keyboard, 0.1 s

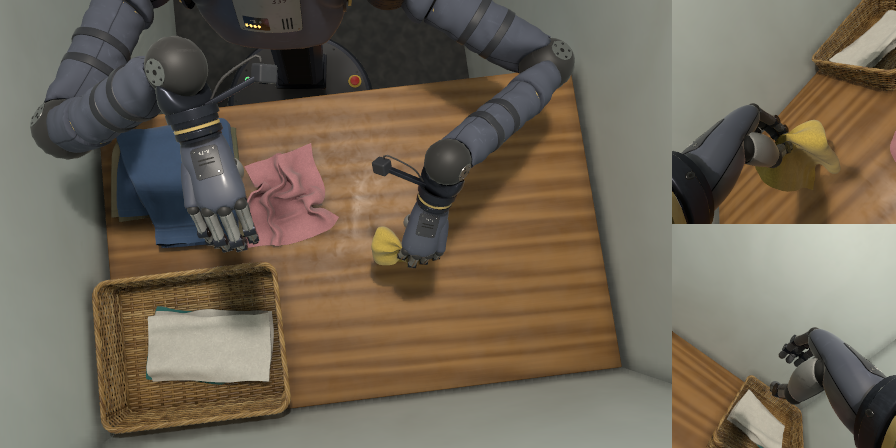R -126 687 68, 14 87 -48, 24 -50 -83, 40, tips 15 19 124, 21 74 126, 4 74 126, -12 75 122, -27 76 109. L 139 944 53, -3 99 -11, 19 11 98, 1, tips 18 -46 122, 22 -62 126, 4 -61 126, -12 -55 122, -28 -56 109. Base. Camera 1169, 0 100 10, 100 0 0

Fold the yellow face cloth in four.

R> x1 L> a3 r2 s8 q1 x1
